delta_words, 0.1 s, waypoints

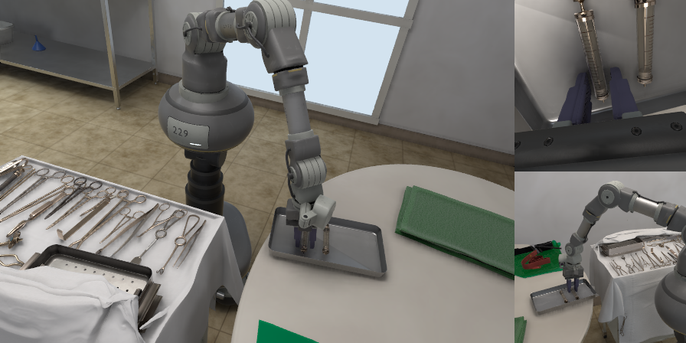R 199 691 657, 16 99 -3, 97 -16 -17, 26. Camera 694, 6 59 81, 99 -10 0

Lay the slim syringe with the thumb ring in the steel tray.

R right 0 tipaway 0 open 6
